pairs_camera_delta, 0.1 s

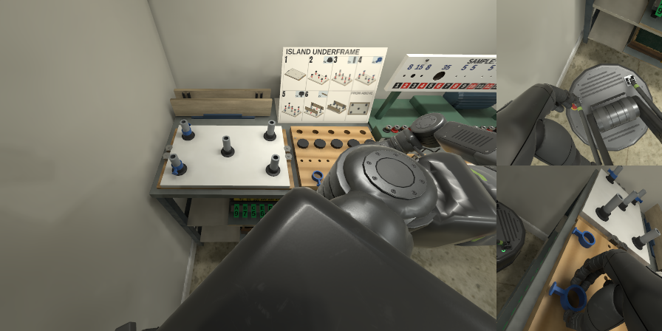R 381 26 650, 0 58 81, -100 -7 4, 32, tips 15 21 124, 24 68 125, 6 69 125, -10 40 66, -22 39 60. L -184 448 449, 68 55 49, 56 3 -83, 96, tips 15 12 123, 21 -106 124, 4 -106 125, -13 -107 122, -28 -104 102. Base. Head -46 54. Camera 1416, 1 -58 -81

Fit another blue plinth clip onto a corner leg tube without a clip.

R: position x=-15 y=-12 z=-12 grip=-17 thumb thumb_x=+2 thumb_y=+19 thumb_z=-4 index index_x=-1 index_y=-6 index_z=-2 middle middle_x=+0 middle_y=-9 middle_z=-3 ring ring_x=+0 ring_y=+0 ring_z=-3 little little_x=+1 little_y=+0 little_z=-2 | L: position x=+0 y=+0 z=+0 | base forward=+0 left=+0 turn_left=+0.0 | head pan=+0.1 tilt=-0.1
